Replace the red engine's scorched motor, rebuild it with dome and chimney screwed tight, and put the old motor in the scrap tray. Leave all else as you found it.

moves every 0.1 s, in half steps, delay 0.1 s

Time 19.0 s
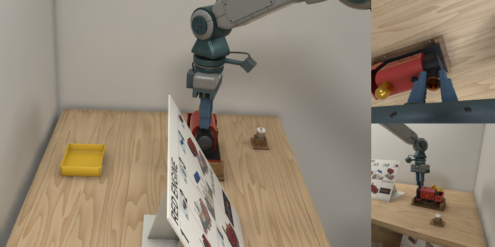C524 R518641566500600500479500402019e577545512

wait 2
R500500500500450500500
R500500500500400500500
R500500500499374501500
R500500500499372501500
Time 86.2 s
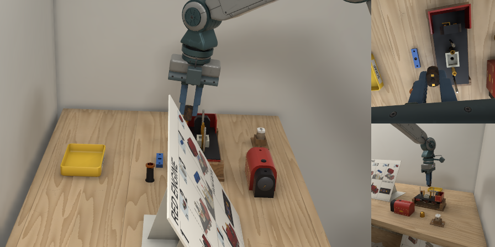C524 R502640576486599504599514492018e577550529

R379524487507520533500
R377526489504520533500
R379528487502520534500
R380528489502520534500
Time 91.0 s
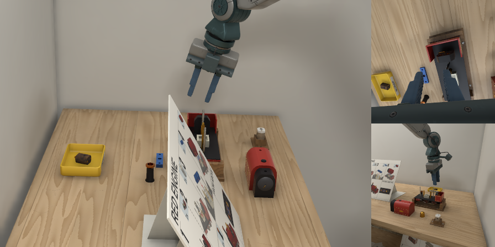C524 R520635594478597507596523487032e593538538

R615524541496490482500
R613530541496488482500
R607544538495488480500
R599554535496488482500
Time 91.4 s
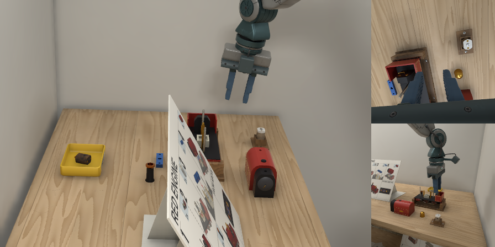C524 R543640602489599503599511495032e598536544

R573564526496490484500
R546562516496492487500
R520540506
R507516502
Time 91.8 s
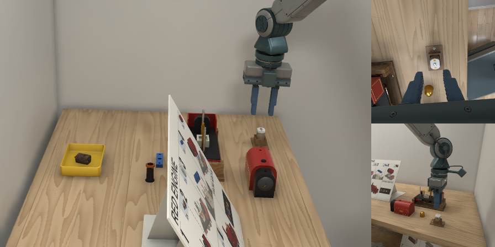C524 R557653607499600500600501501032e597541549

hold
hold
hold
R497524500
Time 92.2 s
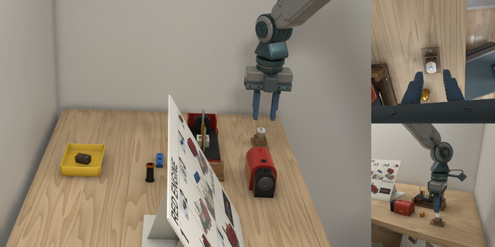C524 R557653606500600500600500501032e597541549

R494546500
R494560500
R497550500500498500500
R501530499
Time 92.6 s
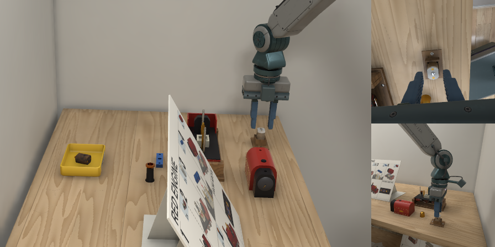C524 R556662607500600500600500501032e594546552

hold
hold
R500500500500500500477
hold
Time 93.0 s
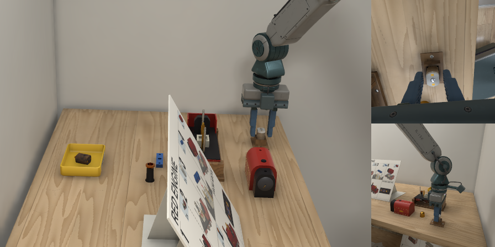C524 R556665606500600500600500502032e593547553

hold
hold
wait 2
R499476499
R497448497
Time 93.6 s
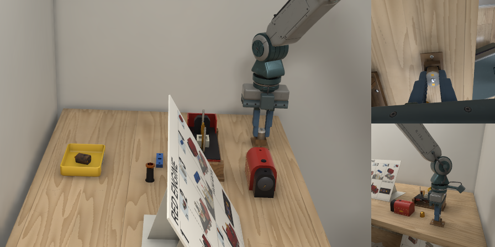C524 R556664606500600500600500502018e594546552

R485422487
R469416477
R451418464
R440424455
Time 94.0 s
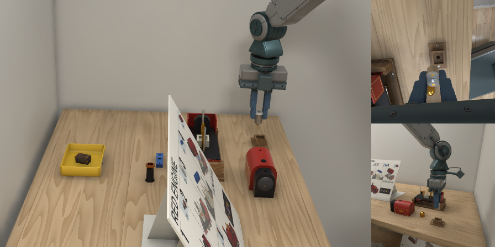C524 R551648602500600500600500502018e596539545

R430434448
R424442442
R420454438
R417462438e478506471
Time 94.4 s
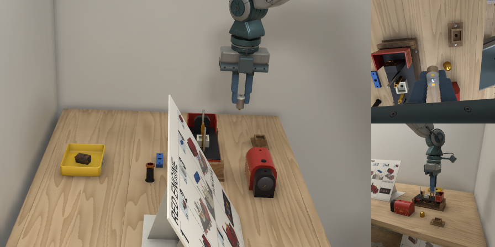C524 R536635591500600500600500502018e592537537

R416480437e472514477
R419498440
R437524453
R459540470
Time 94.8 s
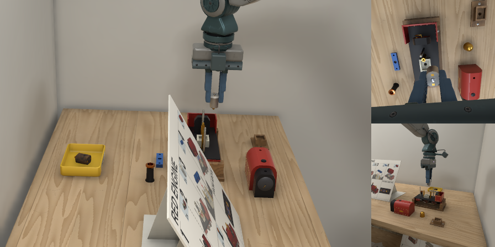C524 R520634579500600500600500502018e586541532

R483532488
hold
hold
hold
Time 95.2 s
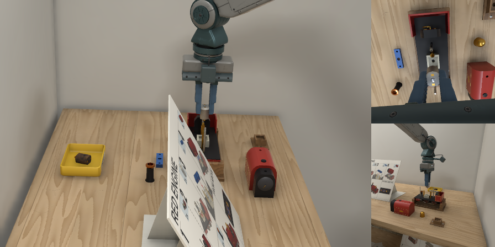C524 R518638578500600500600500502018e584543532

R500500500
R500510500
R500530500
R500548500
R500552500
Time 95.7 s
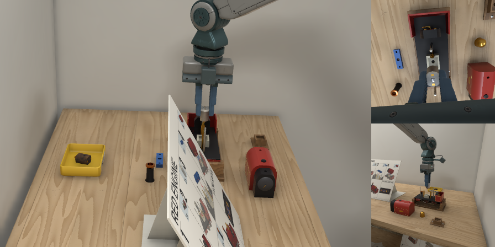C524 R518642578500600500600500502018e582546533

R500544500
R500534500
R500526500
R500522500
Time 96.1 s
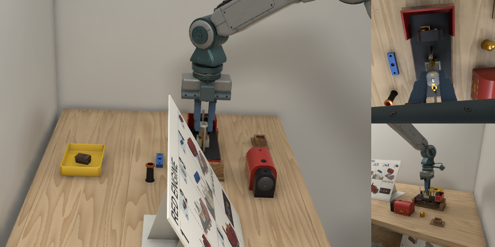C524 R518651578500600500600500502018e580549534

R500516500
R501514501
hold
hold
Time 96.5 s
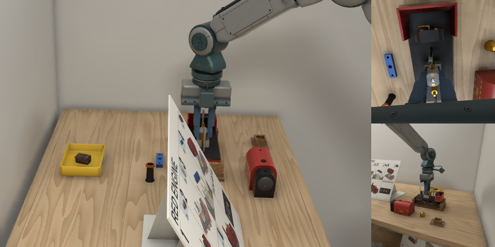C524 R518653578500600500600500502018e579549534

R500500500
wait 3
R500500500500500500514
hold
hold
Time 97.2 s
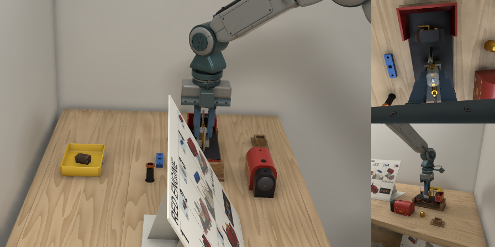C524 R518653578500600500600500502032e579549534

hold
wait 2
R501476501
R499452501500500500497
R484434501
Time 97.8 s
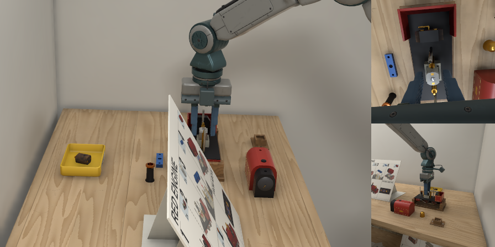C524 R518649578500600500600500502029e581547534

R465440498
R435480496
R415530493
R410570493
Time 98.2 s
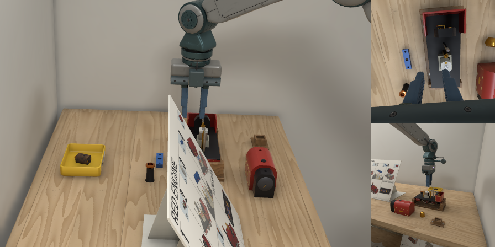C524 R507644577500600500600500502029e576554534

R419584495
R442580498
R462570498
R480542500
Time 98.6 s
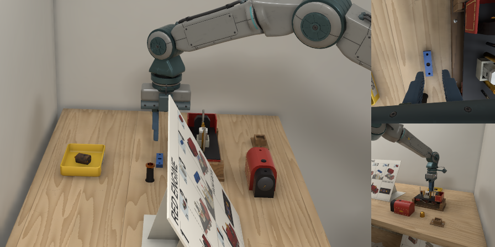C524 R494659577501600500600499502029e567573536

R494516500
hold
hold
hold
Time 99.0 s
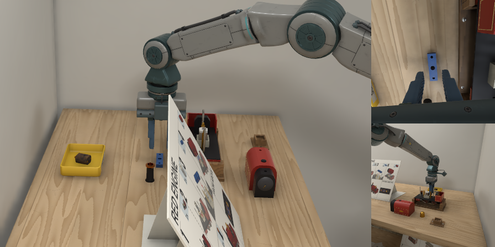C524 R493661577500600500600500502029e566575536

R500520500
R499538501
R499548501500502500500
R499538501
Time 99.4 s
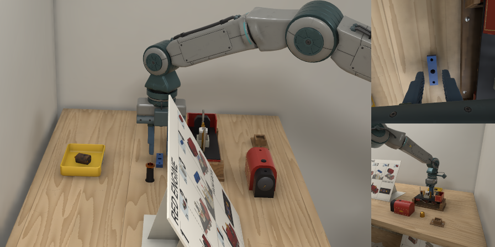C524 R493667577500600500600500502029e565578537

R503524500
hold
hold
R500498500500500500479
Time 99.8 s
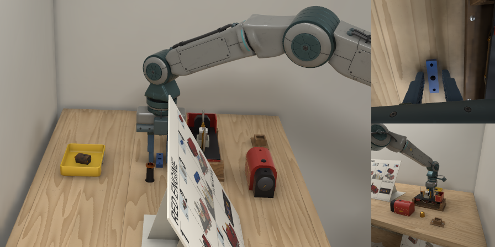C524 R493671577500600500600500501029e565580537

hold
hold
hold
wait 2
R501470501
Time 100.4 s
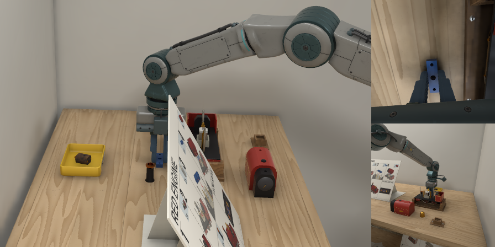C524 R493670577500600500600500501015e565580537

R504440501
R513410502
R527404499
R542404501
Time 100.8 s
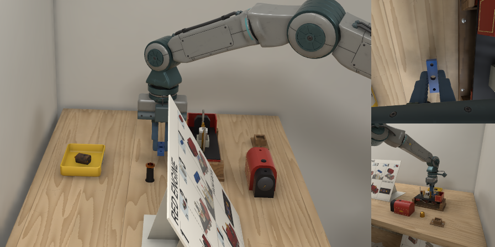C524 R495658577500600500600500501015e568569536

R558412502
R573426504
R583442502
R579468501
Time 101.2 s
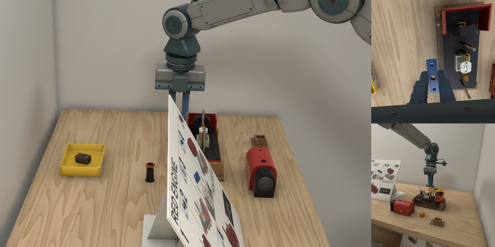C524 R507641578499600500600501501015e578550533

R564492502
R537504503
hold
hold
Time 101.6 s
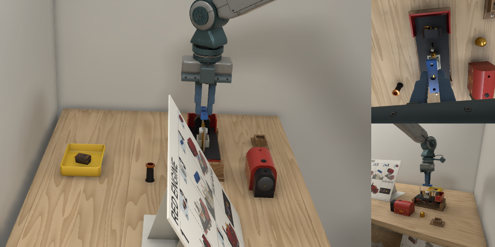C524 R518639578500600500600500501015e583544532

R499500499500498500500
hold
hold
R500518500
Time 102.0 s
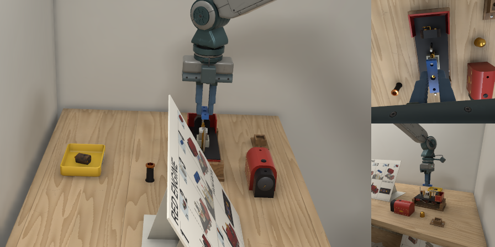C524 R518639578500600500600500502015e583544532

R500536500
R500540500
R499528501
R500520500
